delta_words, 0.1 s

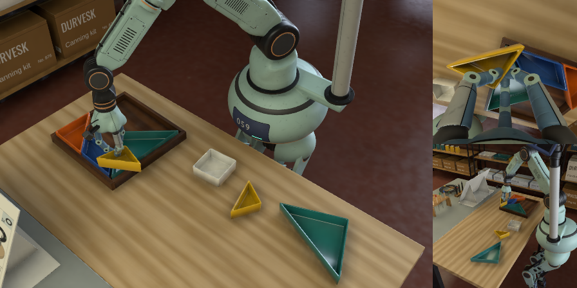R -284 1020 1024, 6 99 -11, -55 12 82, 0, tips 0 -11 146, 5 3 146, -5 3 146. Base. Camera 1130, 0 70 72, 100 -1 0

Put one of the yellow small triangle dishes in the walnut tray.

R left 22 away 59 tipaway 1 cw 13 open 24t500522486i473484476m527484476 B500500500
